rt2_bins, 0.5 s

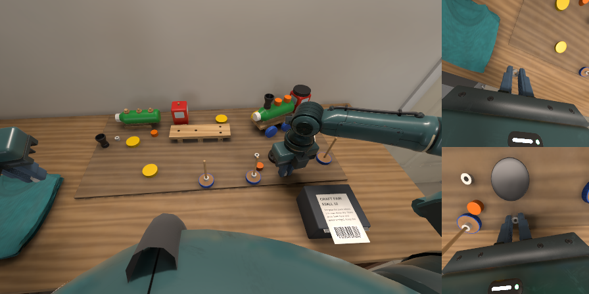R 394 -287 25, 1 -1 -100, 1 -100 1, 13. L 406 289 195, 21 0 -98, 0 -100 0, 13. Base. Head -14 49. Camera 105 -18 528, 64 -15 -75, -23 -97 0

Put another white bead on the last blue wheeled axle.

0 132 97 186 128 128 128 254 128 128 128 128 128 128 255 128 128 128 128 128
